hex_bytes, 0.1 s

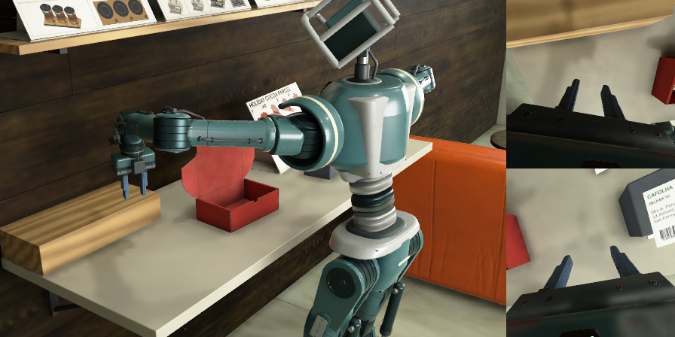R 214 703 2039, -23 96 18, 63 1 78, 71. L -340 646 1584, -5 100 9, 84 0 54, 40. Base. Camera 830, 0 34 94, 100 1 0

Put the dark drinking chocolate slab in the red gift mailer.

7DC9267E981681F7EA5BE800800800800800800A1C800800800
